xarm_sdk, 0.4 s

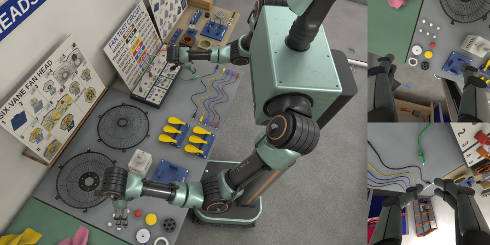R 310 -472 924, -42 -45 -79, 51 -84 20, 20, tips 0 -19 145, 12 18 147, -12 18 146. L 530 340 1080, 0 0 -100, 0 -100 0, 126, tips 0 75 145, 12 -74 147, -12 -74 147. Base. Camera 356 581 2070, -1 -51 -86, -100 -5 5
right.set_servo_cartesian([310.1, -471.7, 923.8, 165.7, 35.7, 22.8])
right.set_gripper_position(135)
right.move_thumb(0.0, -19.1, 145.3)
right.move_index(11.5, 17.9, 146.5)
right.move_middle(-11.5, 18.2, 146.4)
left.set_servo_cartesian([529.6, 340.2, 1079.8, 180.0, 0.1, 0.0])
left.set_gripper_position(850)
left.move_thumb(0.0, 75.1, 145.4)
left.move_index(11.5, -74.1, 146.5)
left.move_middle(-11.5, -74.1, 146.5)
base.move(0.0, 0.0, 0.0)

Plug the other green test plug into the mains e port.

right.set_servo_cartesian([294.9, -483.6, 887.9, 159.5, 36.3, 8.0])
right.set_gripper_position(134)
right.move_thumb(0.0, -18.4, 145.2)
right.move_index(11.5, 18.0, 146.5)
right.move_middle(-11.5, 18.8, 146.5)
left.set_servo_cartesian([529.8, 340.3, 1079.5, 180.0, 0.2, 0.0])
